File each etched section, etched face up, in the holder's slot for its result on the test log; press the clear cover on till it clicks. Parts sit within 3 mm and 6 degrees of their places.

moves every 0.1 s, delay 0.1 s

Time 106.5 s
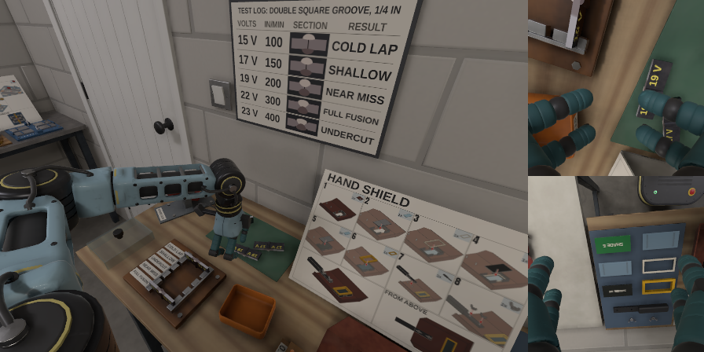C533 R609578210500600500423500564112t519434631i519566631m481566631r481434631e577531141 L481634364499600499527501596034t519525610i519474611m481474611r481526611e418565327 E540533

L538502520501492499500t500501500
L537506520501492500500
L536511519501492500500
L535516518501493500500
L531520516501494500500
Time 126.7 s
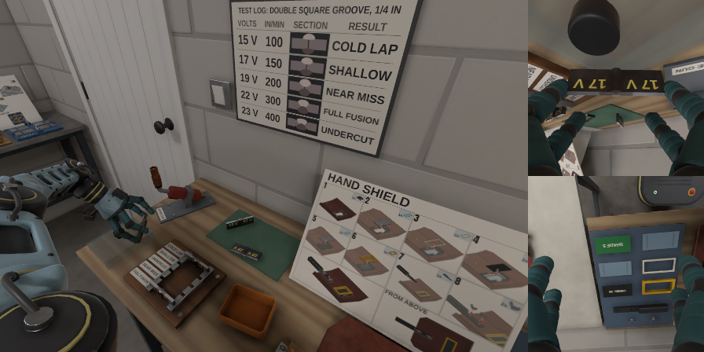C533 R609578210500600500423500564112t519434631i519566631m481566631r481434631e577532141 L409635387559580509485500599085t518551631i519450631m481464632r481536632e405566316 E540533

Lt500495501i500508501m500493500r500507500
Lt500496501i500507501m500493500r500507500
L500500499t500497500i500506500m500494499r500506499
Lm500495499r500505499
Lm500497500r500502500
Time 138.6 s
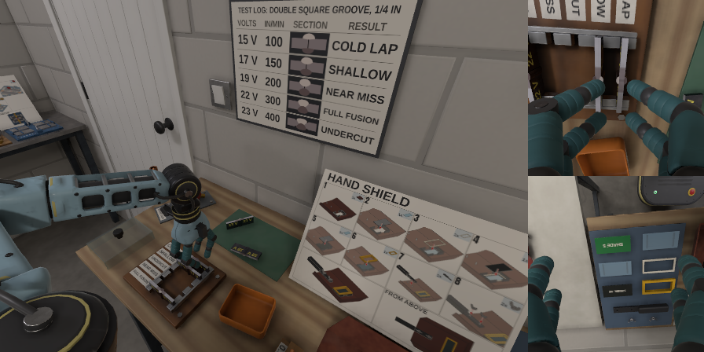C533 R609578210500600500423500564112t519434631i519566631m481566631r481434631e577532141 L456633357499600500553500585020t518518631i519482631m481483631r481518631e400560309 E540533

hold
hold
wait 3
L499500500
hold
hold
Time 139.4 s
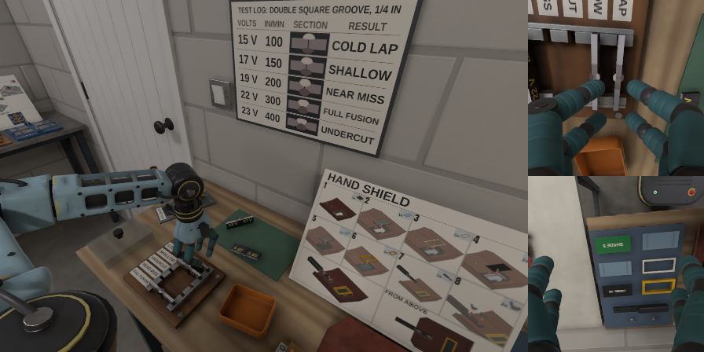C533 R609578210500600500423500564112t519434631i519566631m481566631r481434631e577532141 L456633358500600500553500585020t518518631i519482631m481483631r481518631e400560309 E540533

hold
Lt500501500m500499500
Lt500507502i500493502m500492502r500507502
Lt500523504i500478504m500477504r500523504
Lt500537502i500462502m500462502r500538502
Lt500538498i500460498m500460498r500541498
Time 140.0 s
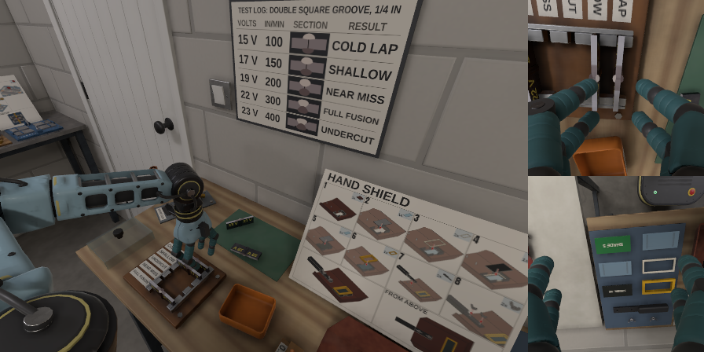C533 R609578210500600500423500564112t519434631i519566631m481566631r481434631e577532141 L456633358500600500553500585060t518539635i519464635m481463635r481537635e400560309 E540533

Lt500527496i500470496m500471496
hold
Lm500493498
hold
Lt500494500i500506500m500505500r500495500
L503500501t500488500i500512500m500512500r500489500
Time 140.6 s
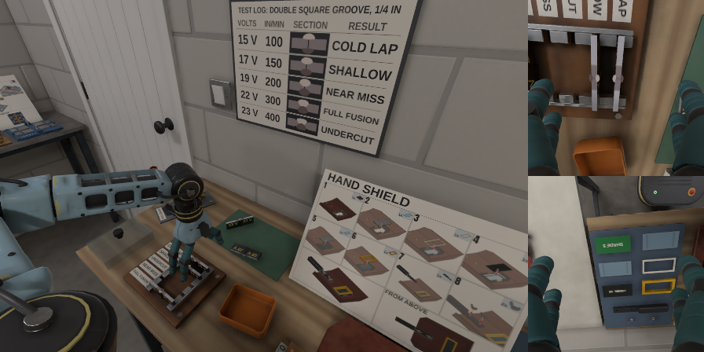C533 R609578210500600500423500564112t519434631i519566631m481566631r481434631e577532141 L456633358500600500553500585112t518566631i519434631m481435631r481565632e400560309 E540533

L506500502500499500500i500512500
L511500504t500490499i500511499m500511499r500490499
L515500505t500490499i500511499m500511499r500490499
L519500507500499500500t500489497i500512495m500511496r500490499
L521500508500498499500t500488489i500513488m500512489r500489492
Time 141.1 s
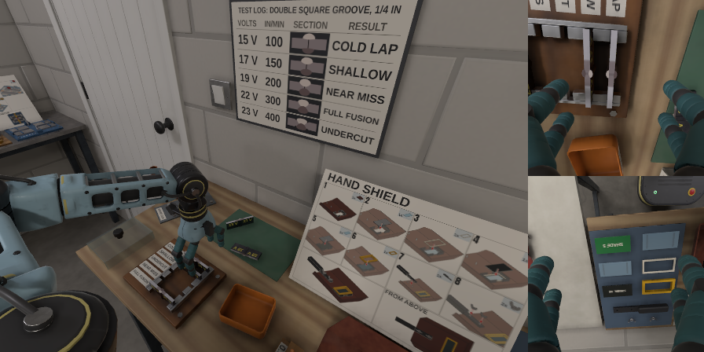C533 R609578210500600500423500564112t519434631i519566631m481566631r481434631e577532141 L460634359499600500552500585080t518548631i519452631m481452631r481549631e403562313 E540533

L523500509t500483482i500518482m500518482r500487486
L523500509500498499500t500486484i500515485m500515484r500484483
L523500509501498500500t500490489i500511489m500511488r500487486
L523500509501498500500t500496496i500504495m500504495r500491490
L523500509501498500500t500498498i500502497m500503497r500496496
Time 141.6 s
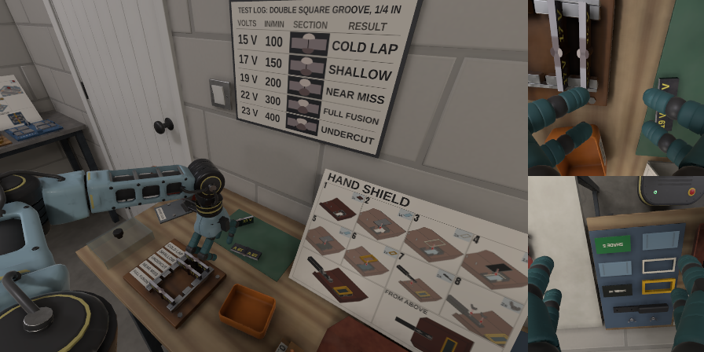C533 R609578210500600500423500564112t519434631i519566631m481566631r481434631e577532141 L469634363500600500550500587038t519527611i519473612m481472612r481529614e409564320 E540533

L523500509i500499500m500501500r500500499
L523501509500498500500t500497499i500503499m500504499r500498500
L523502509t500499500i500500499m500500499r500499499
L523504508500498500500t500501500
L522506508t500501500i500499500
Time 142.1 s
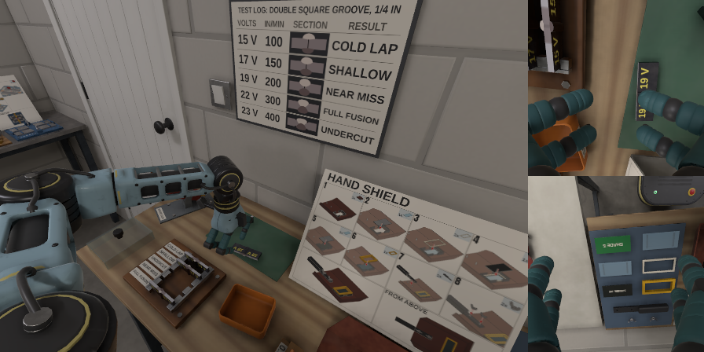C533 R609578210500600500423500564112t519434631i519566631m481566631r481434631e577532141 L478635367500600499548501588034t519525610i519475610m481475610r481526611e416567326 E540533

L521509507501498499500t500501500
L519513507e518503511
L516515506501498499500e516504509
L513516505
L510515504
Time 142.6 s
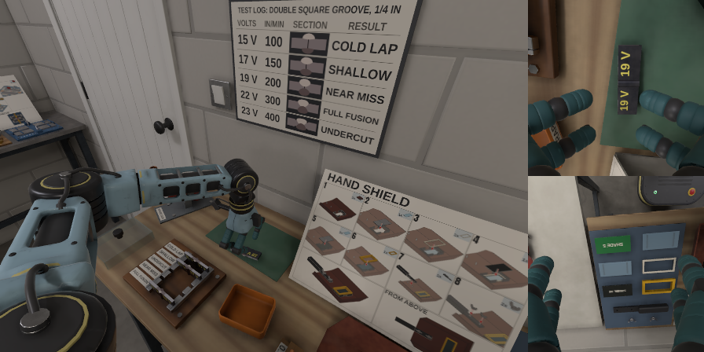C533 R609578210500600500423500564112t519434631i519566631m481566631r481434631e577532141 L486639370500600500546500589036t519526610i519474610m481474610r481526610e423570330 E540533

L508513503
L506511502
L505508502
L503505501
L501502500
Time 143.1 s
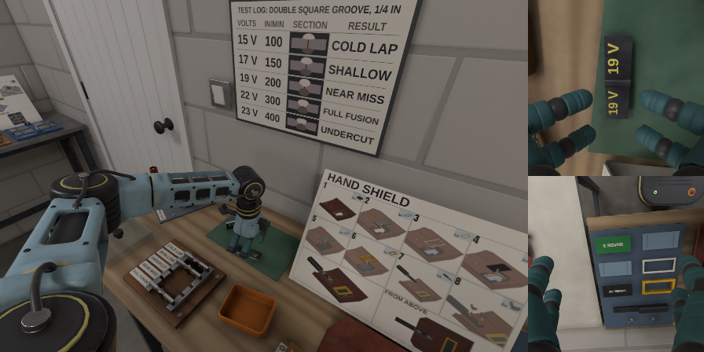C533 R608578210500600500423500564112t519434631i519566631m481566631r481434631e577532141 L489644372500600500546500589036t519526610i519474610m481474610r481526610e426571331 E540533

hold
hold
hold
L500506499
L500512499
L500517499
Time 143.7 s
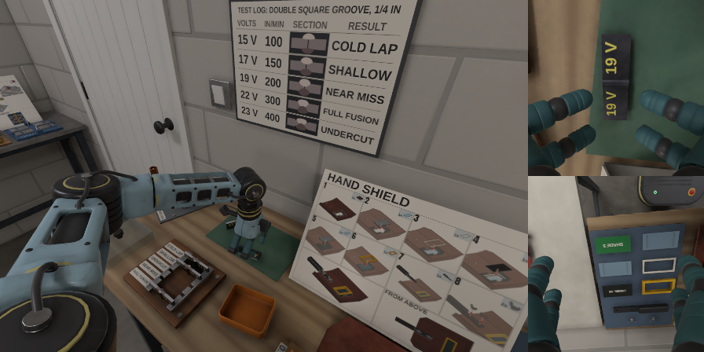C533 R609578210500600500423500564112t519434631i519566631m481566631r481434631e577532141 L489645372500600500545500589036t519526610i519474610m481474610r481526610e426572331 E540533

L499518499
L499517498500500501500
L499513499
L499509499
L499504499500500500500
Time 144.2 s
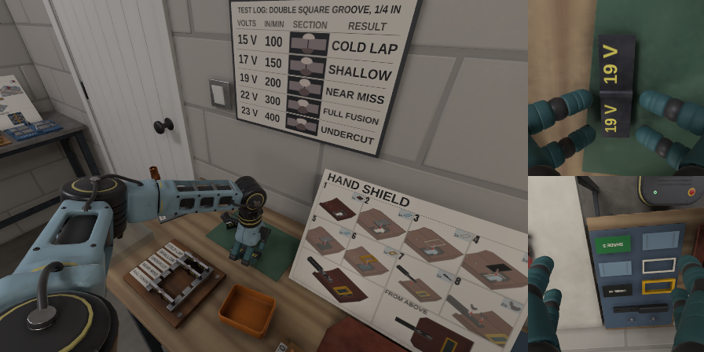C533 R608578210500600500423500564112t519434631i519566631m481566631r481434631e577532141 L489652372500600500545500589036t519526610i519474610m481474610r481526610e428574332 E540533

L500501499
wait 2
L500501499t500496499i500504499m500504499r500496499
hold
L500502499i500499500
L500501500500500499500t500495500i500498501m500505500r500494500
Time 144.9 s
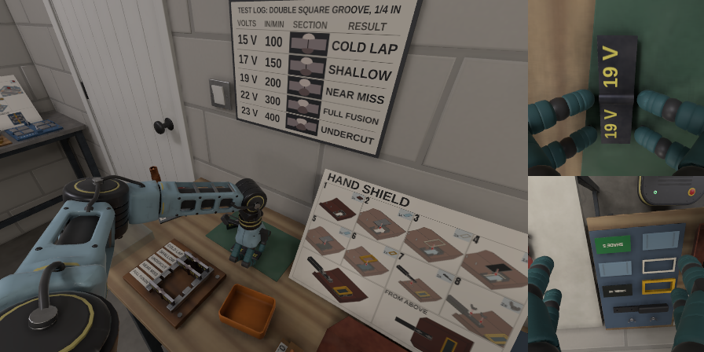C533 R609578210500600500423500564112t519434631i519566631m481566631r481434631e577532141 L489653371500600500545500589030t519523609i519477610m481477609r481523609e428574332 E540533

Lt500495500i500498501m500505500r500495500
Lt500495500m500505500r500495500
Lt500499499i500501499m500501499r500499499
Lt500499499i500504498m500503498r500497498
Lt500497498i500507497m500506496r500494496
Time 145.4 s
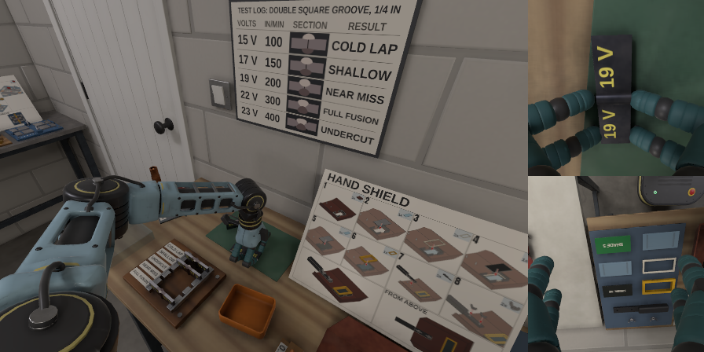C533 R609578210500600500423500564112t519434631i519566631m481566631r481434631e577532141 L489653372500600500545500589026t519518609i519476609m481480609r481519609e428574332 E540533

Lt500496498i500507497m500507496r500493496
Lt500497498
Li500504498
L499498499
L499494499
L499488499
L499480499
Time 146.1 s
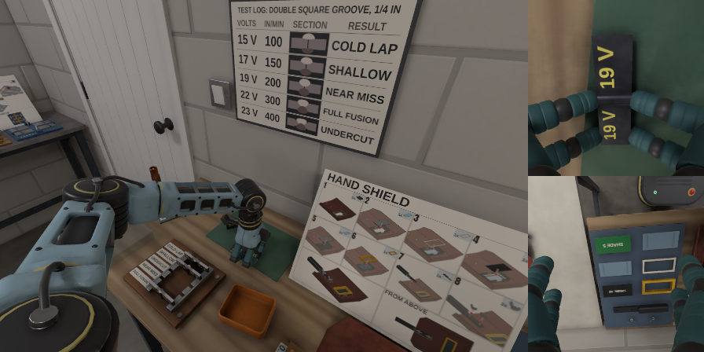C533 R608578210500600500423500564112t519434631i519566631m481566631r481434631e577532141 L489652371501600500545500589022t519517608i519479608m481481609r481518609e427574331 E540533

L496469500500499500500
L491460501500496500500
L481463504500486500500
L470473507500475500500
L461485509499467501500
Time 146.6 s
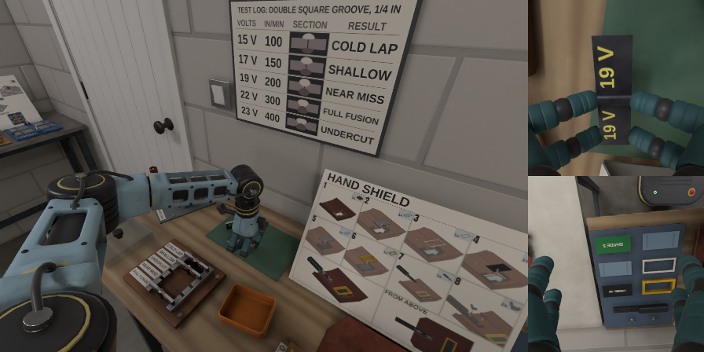C533 R608578210500600500423500564112t519434631i519566631m481566631r481434631e576532141 L486641372501600500539499592022t519517608i519479608m481481609r481518608e422570329 E540533

L456493511499463501500
L454497511499462500500
L453498511500461500500
L453499511500461500500
L453499510500461501500
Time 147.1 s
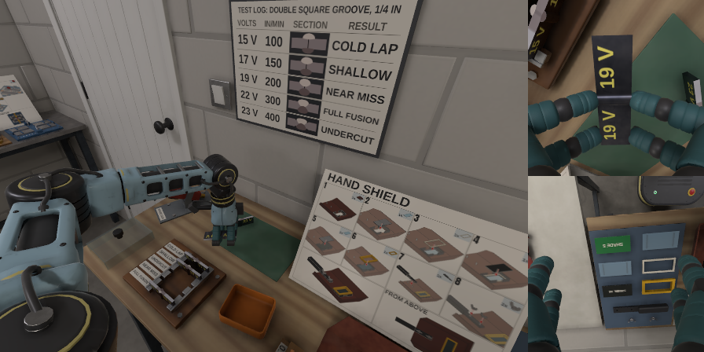C533 R609578210500600500423500564112t519434631i519566631m481566631r481434631e577532141 L469638377501600500489500599022t519517608i519479608m481481609r481518608e414567324 E540533

L453499511500462501500
L453499511500462501500
L453499510500461500500
L453499511500461500500
L454499510500461500500
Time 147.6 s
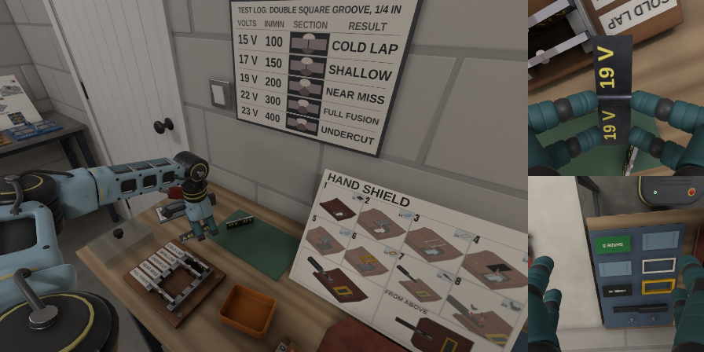C533 R609578210500600500423500564112t519434631i519566631m481566631r481434631e577532141 L450638381501600500440500580022t519517608i519479608m481481609r481518608e408564319 E540533

L454499510500462501500
L453499510500461501500
L453498511500461501500
L453498511500461501500
L454498511500462500500
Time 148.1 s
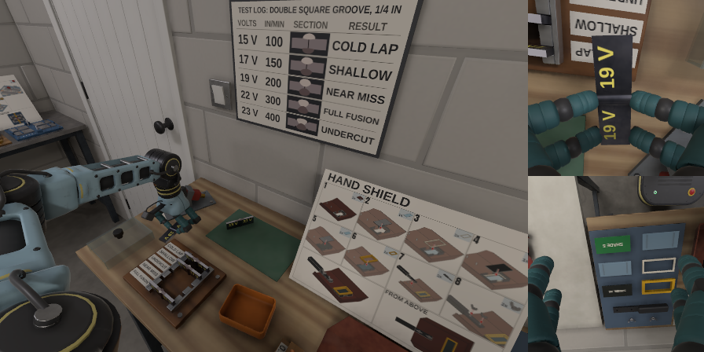C533 R609578210500600500423500564112t519434631i519566631m481566631r481434631e577532141 L432638386500600500408500539022t519517608i519479608m481481609r481518608e406563316 E540533

L455499510501463500500
L457500509501465500500
L459504509501472501500
L463508508500480501500
L470512506500489501500
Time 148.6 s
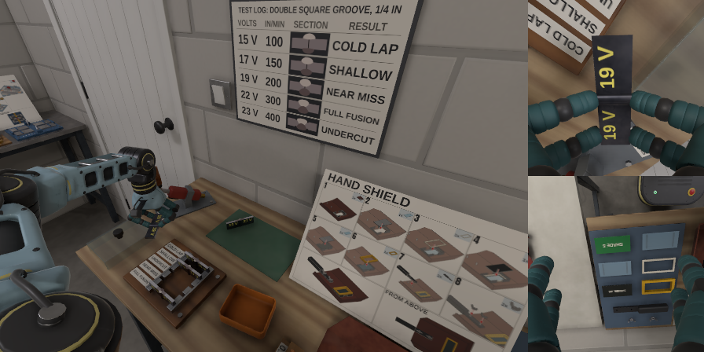C533 R609578210500600500423500564112t519434631i519566631m481566631r481434631e577532141 L415639390501600500400501492022t519517608i519479608m481481609r481518608e406564317 E540533

L477513504
L486509502
Lt500498499i500505497
L497501499
hold
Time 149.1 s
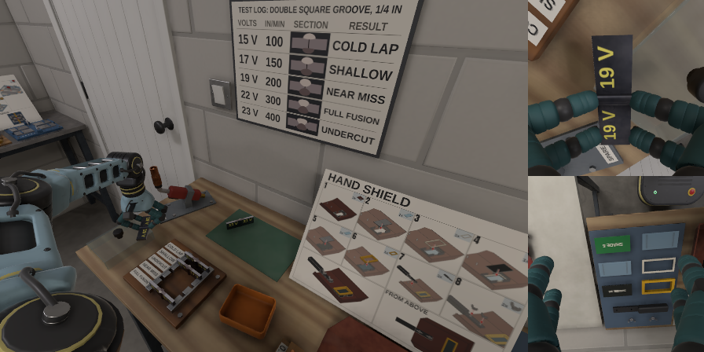C533 R609578210500600500423500564112t519434631i519566631m481566631r481434631e577532141 L407643392500600500401500486022t519518608i519479608m481481609r481518608e408565318 E540533

L500499499
hold
L500500499
L500503499500501500500
L500505499500502500500
L501505499
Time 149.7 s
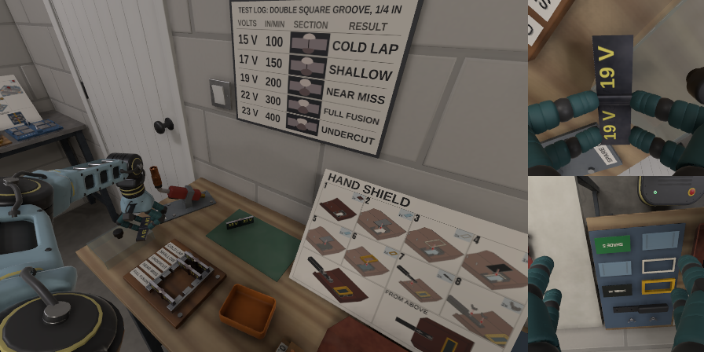C533 R609578210500600500423500564112t519434631i519566631m481566631r481434631e577532141 L407644392500600500401500487022t519518608i519480608m481481609r481518608e408566319 E540533

L501504499
hold
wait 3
Lt500498499i500503498m500505498r500496498
L500498498t500499499i500501499m500502499r500499499
Lt500501500i500499500m500499500r500501500
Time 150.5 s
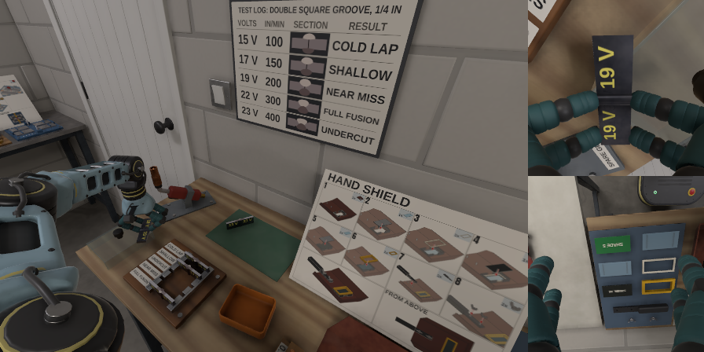C533 R609578210500600500423500564112t519434631i519566631m481566631r481434631e577532141 L407645392500600500401500488022t519518608i519479608m481481609r481519609e408566319 E540533

L499496499t500503500i500497501m500497500r500503500
L500493499t500505500i500497501m500495500r500504500
L500488499
L500481499t500503500m500498500r500503500
L500475499t500502500
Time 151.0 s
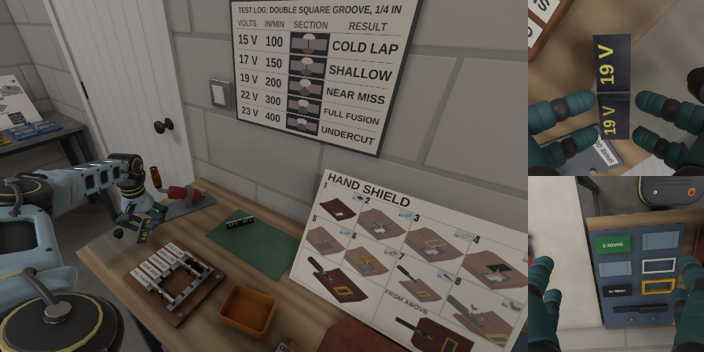C533 R609578210500600500423500564112t519434631i519566631m481566631r481434631e577532141 L407643392500600500401500488031t519523609i519476608m481476609r481523609e408565318 E540533

L500470499
L500469499t500501501
L500473499i500499501
L500479499r500501501
hold
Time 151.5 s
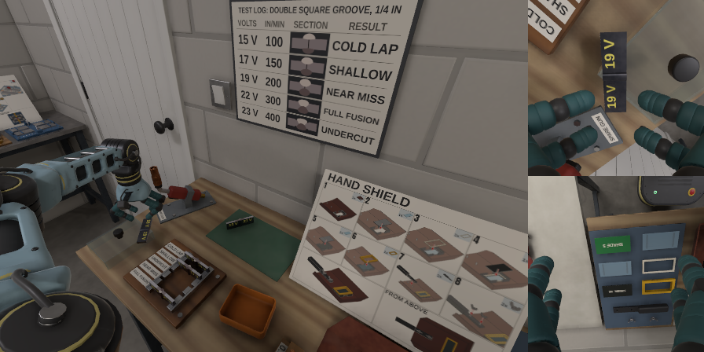C533 R609578210500600500423500564112t519434631i519566631m481566631r481434631e577532141 L407632392500600500401500488033t519525610i519476609m481476609r481524609e406563316 E540533

L500494499m500499500
hold
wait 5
L501499498
hold
hold
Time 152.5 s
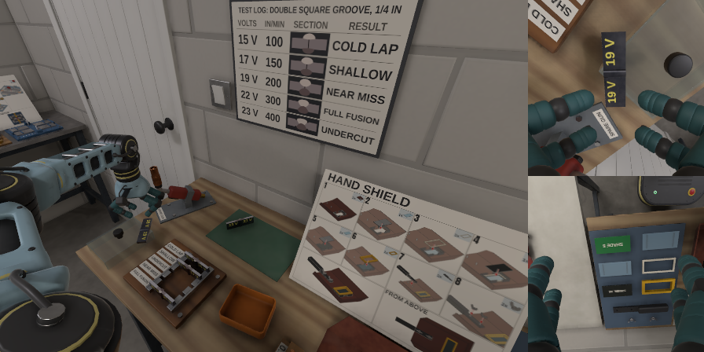C533 R609578210500600500423500564112t519434631i519566631m481566631r481434631e577532141 L407631392500600500401500488033t519525610i519475609m481475609r481525610e405562316 E540533

L500499499
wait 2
Lt500502502i500498502m500498503r500501502
Lt500510512i500490512m500490513r500510512
Lt500524519i500475520m500475520r500525520
Lt500532518i500465519m500466519r500535519
Lt500530510i500470511m500470511r500530511
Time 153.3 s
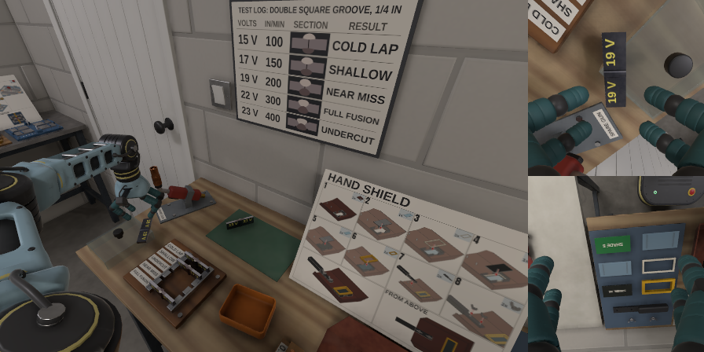C533 R609578210500600500423500564112t519434631i519566631m481566631r481434631e577532141 L407631392500600500401500488065t519542626i519460625m481460625r481540625e405562316 E540533

Lt500518503i500483504m500483504
Lt500508500i500491500m500491500r500509500
hold
hold
L503499497500506500500t500495500i500504500m500504500r500496500
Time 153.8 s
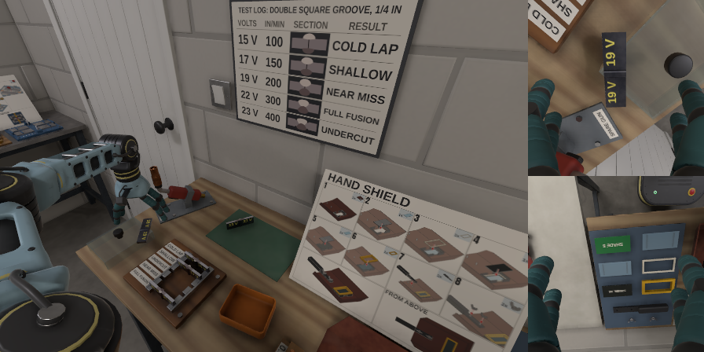C533 R609578210500600500423500564112t519434631i519566631m481566631r481434631e577532141 L407631392500600500401500488112t519566631i519434631m481434631r481566631e405562316 E540533

L506499496500512500500
L507499495500521500500m500504500
L507499495500528500500t500497500i500504500m500503500r500497500
L506500495500533500500i500504501m500503501r500497501
L506500496500536500500t500494501i500509502m500509502r500491502
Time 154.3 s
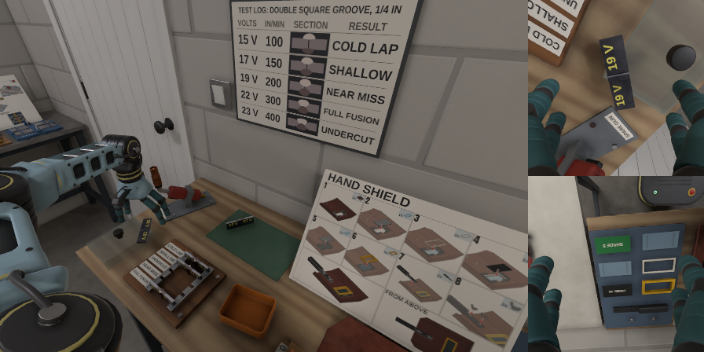C533 R609578210500600500423500564112t519434631i519566631m481566631r481434631e577532141 L410631390500600500401500515103t519560632i519440632m481440632r481560632e405562315 E540533

L506500496500536500500t500499500i500501500m500502500r500499500
L506500496500536500500t500497501i500506501m500506501r500495501
L506500496500536500500t500501499i500498499m500498499r500502499
L506501496500536500500t500497501i500504501m500504501r500496501
L505501496500536500500t500502499i500496498m500496498r500503498
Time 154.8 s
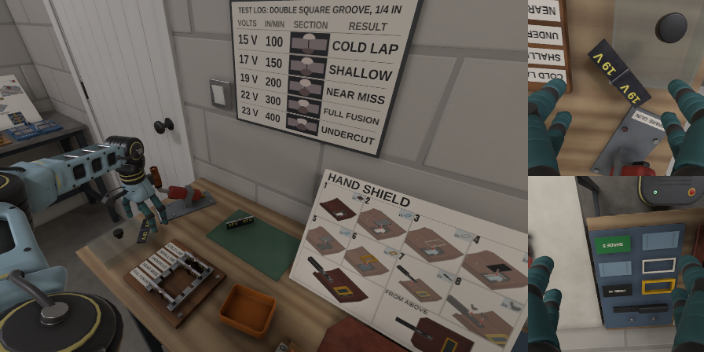C533 R609578210500600500423500564112t519434631i519566631m481566631r481434631e577532141 L412631389500600500420500560096t519557632i519445632m481445633r481556633e404561314 E540533

L505502496500536500500
L505502496500536500500t500503499
L504503497500536500500
L503504497500535500500i500499500m500499500
L503504497500534500500
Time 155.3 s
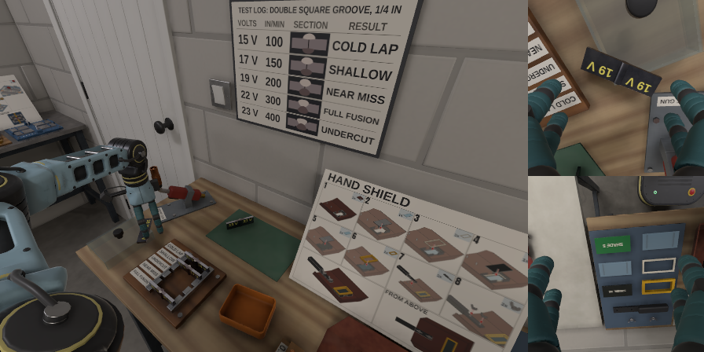C533 R609578210500600500423500564112t519434631i519566631m481566631r481434631e577532141 L414632388500600500459500591101t519559631i519441631m481441631r481559631e404561314 E540533

L502506497500528500500
L502506498500521500500
L501505499500512500500
hold
hold
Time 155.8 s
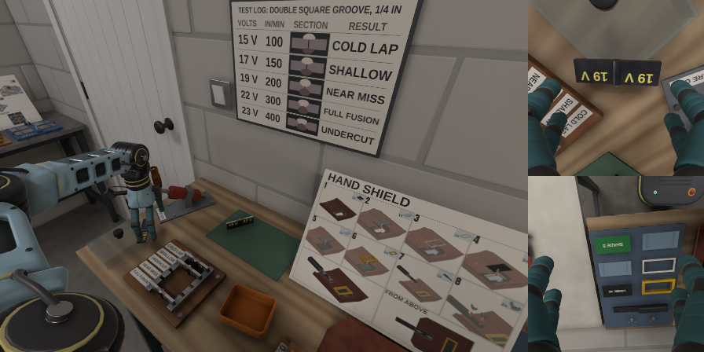C533 R609578210500600500423500564112t519434631i519566631m481566631r481434631e577532141 L415635388500600500485500599102t519559631i519441631m481441631r481559631e404561314 E540533

hold
hold
L501502500502499508500
L503505501503499516500
L504509501504498523500
L504511501503498525500
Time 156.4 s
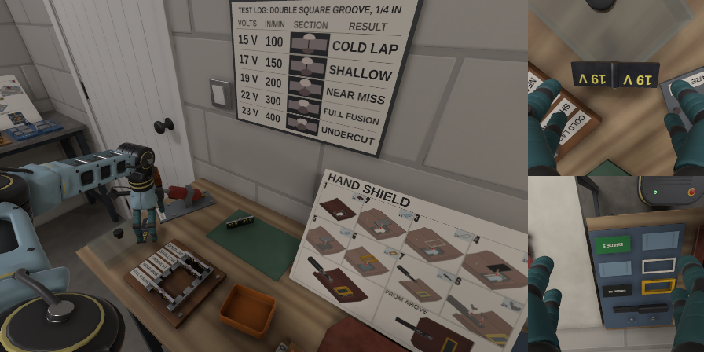C533 R609578210500600500423500564112t519434631i519566631m481566631r481434631e577532141 L415636388487599502485496599102t519559631i519441631m481441631r481559631e405562316 E540533

L503512500502498526500
L502513500500499525500
L501512500499499518500
L501511499
L500507499
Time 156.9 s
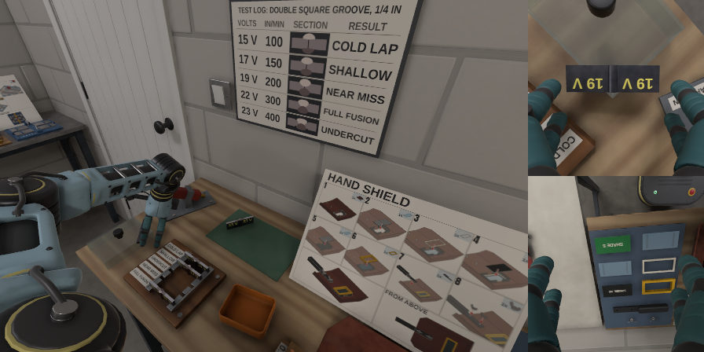C533 R609578210500600500423500564112t519434631i519566631m481566631r481434631e577532141 L415641389460591501485492598102t519559631i519441631m481441631r481559631e410567320 E540533

L500504498500500502500
hold
L500501499
hold
hold
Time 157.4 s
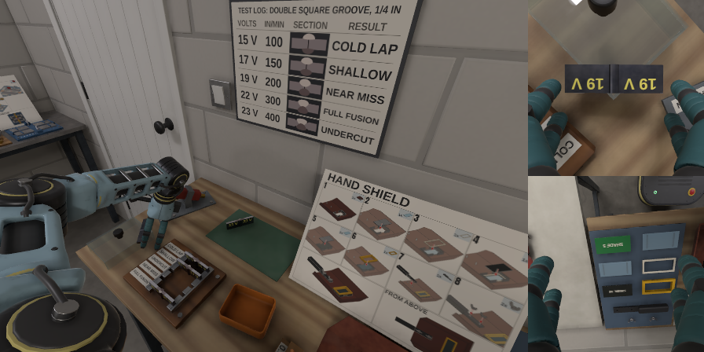C533 R609578210500600500423500564112t519434631i519566631m481566631r481434631e577532141 L415642389458591501485492599102t519559631i519441631m481441631r481559631e411567321 E540533

hold
L500502498t500490500i500510500m500505500r500494500
L500503498
L500503498t500496500i500505500m500506500
Lt500500499i500499500m500507501r500495500
L500502499501499500500t500501500i500499500m500507501r500495500
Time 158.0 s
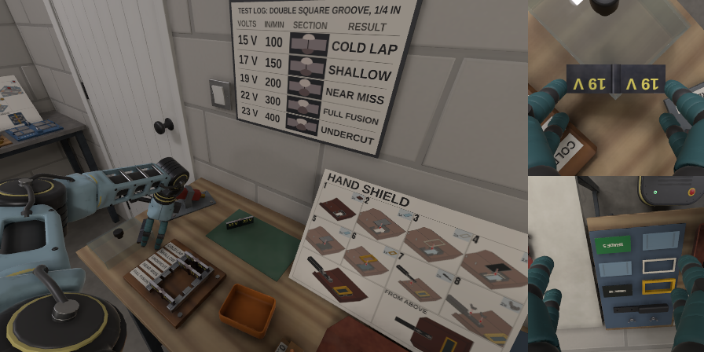C533 R609578210500600500423500564112t519434631i519566631m481566631r481434631e577532142 L415642388458591500485493599089t519552631i519447631m481443630r481553631e410568321 E540533

L500502500m500508501
Lt500497500i500503500m500505501
Lt500493501i500508501m500510502r500493501
Lt500490501i500514501m500516502r500488501
Lt500490501i500515501m500518502r500487501
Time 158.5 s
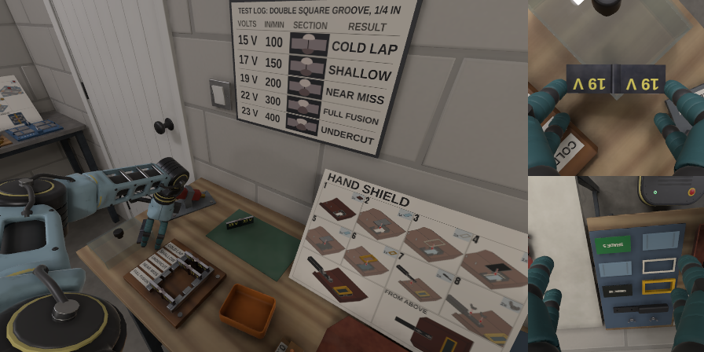C533 R609578210500600500423500564112t519434631i519566631m481566631r481434631e577532142 L415642388458591500484493598086t519550631i519449631m481445630r481544632e411568322 E540533

Lt500489501i500517501m500519502r500489500
L499501500501500500500t500489500
L499500500499500500500t500492500i500513501m500501500r500500499
L499499500498501499500t500494500i500510501m500495500r500505500
L499497500496500499500t500496501i500508501m500493500r500508500
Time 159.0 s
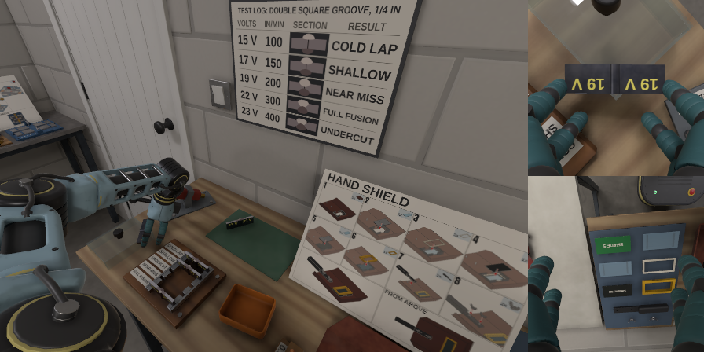C533 R609578210500600500423500564112t519434631i519566631m481566631r481434631e577532141 L415643388458591500484493598085t519549631i519448631m481461632r481536631e411568321 E540533

L498494500495500499500t500497500i500507500m500493499r500507500
L497492499495500499500i500506501m500494500r500506500
L496490498496500499500t500497500i500505500m500495499
L496490498i500504501r500504500
L495490498499500499500t500498501m500497500
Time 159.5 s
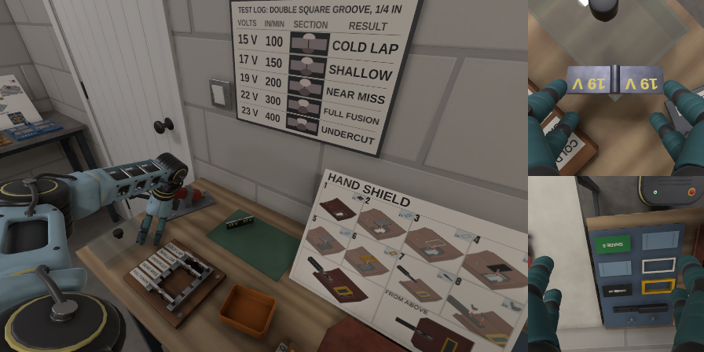C533 R609578210500600500423500564112t519434631i519566631m481566631r481434631e577532141 L414640388459591494484499599086t519550631i519448631m481453632r481544632e412568322 E540533

L495491499500500494500
L496492499501500488500t500495501i500509501m500503501r500497500
L496492498502500482500t500491500i500514501m500509500r500491500
L496492498503500479500t500489500i500517501m500513500r500488500
L496492498504500476500i500518501r500490500
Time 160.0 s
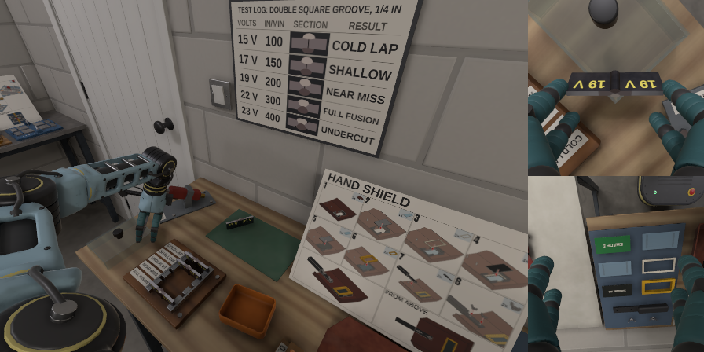C533 R609578210500600500423500564112t519434631i519566631m481566631r481434631e577532141 L413638388474597495484500599085t519549631i519448631m481458632r481539632e408565318 E540533

L496493498504500475500t500492501i500514501m500503500r500497500
L495493498504500475500t500494501i500511501m500496500r500504500
L495493498504500475500t500496501i500508501m500493500r500507500e488494487
L494493498504500475500i500507501m500493500r500508500e489497489
L494494498505499475500t500497500i500506500m500494500r500506500
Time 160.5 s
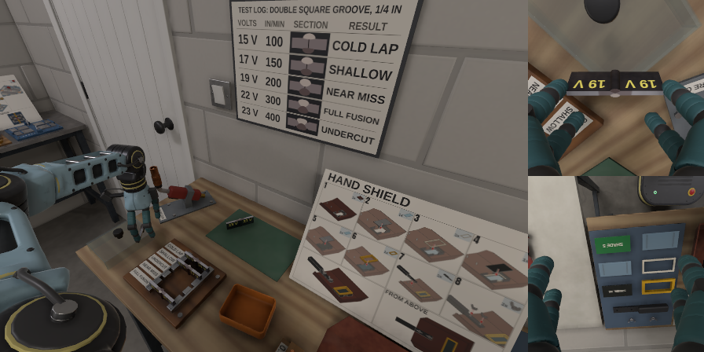C533 R609578210500600500423500564112t519434631i519566631m481566631r481434631e577532141 L412635387507600500484501599086t519550631i519448631m481457632r481540632e403561313 E540533

L494495498504499475500i500505500m500495499r500505499
L494496498504499475500t500496500i500508501m500499500r500501500
L494497498504500475500t500491500i500513501m500506500r500494500
L493497499505500475500
L493497498505500475500t500493501i500511501m500503500r500497500
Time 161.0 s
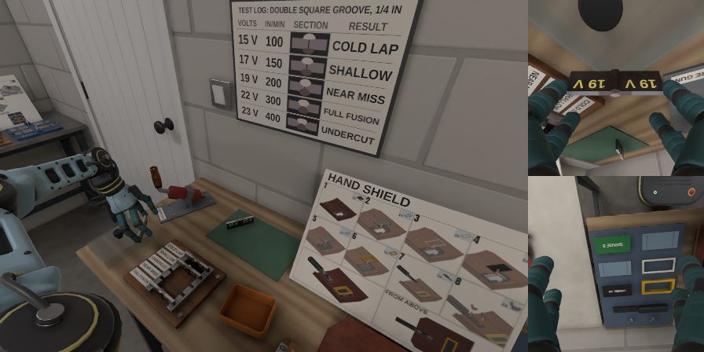C533 R609578210500600500423500564112t519434631i519566631m481566631r481434631e577532141 L411634387541591506484501599085t519549631i519448631m481458632r481540632e402562312 E540533

L493498499504500476500t500495501i500509501m500498500r500502500
L495499499503500483500t500496501i500507501m500496500r500504500
L497500500502500490500t500497501i500506501m500495500r500505500
L499501500i500505501m500495500r500504500
Lt500497500r500504500
